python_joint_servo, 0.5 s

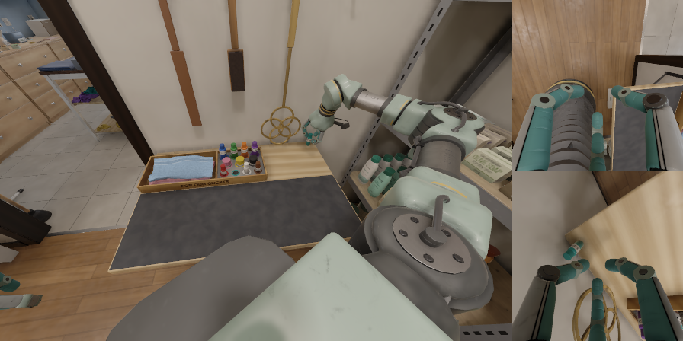R joints 86 84 -85 89 -127 89 69, 460 -618 108, 28 -15 -95, -1 99 -16, 28, tips 0 -22 147, 19 11 146, -19 10 146. L joints 127 64 -125 134 -116 88 41, 390 300 145, 18 1 -98, 98 1 18, 48, tips 0 32 147, 27 -16 147, -28 -16 147. Torso joints 269. Base. Head -36 46. Camera 90 -48 546, 56 -40 -72, -58 -81 0
right.servo_j([1.493, 1.461, -1.484, 1.551, -2.221, 1.553, 1.199])
right.gripper.move(0.028)
right.move_thumb(0.000, -0.022, 0.147)
right.move_index(0.019, 0.011, 0.146)
right.move_middle(-0.019, 0.010, 0.146)
left.servo_j([2.208, 1.110, -2.184, 2.334, -2.020, 1.543, 0.719])
left.gripper.move(0.048)
left.move_thumb(0.000, 0.032, 0.147)
left.move_index(0.027, -0.016, 0.147)
left.move_middle(-0.028, -0.016, 0.147)
torso.move(0.269)
base.move(0.000, 0.000, 0.000)
head.move(-0.621, 0.800)

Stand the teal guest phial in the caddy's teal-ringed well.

right.servo_j([1.559, 1.384, -1.571, 1.259, -2.127, 1.482, 1.012])
right.move_thumb(0.000, -0.023, 0.147)
left.servo_j([2.210, 1.110, -2.185, 2.334, -2.019, 1.543, 0.719])
left.move_middle(-0.027, -0.016, 0.147)
base.move(0.000, 0.000, 0.001)
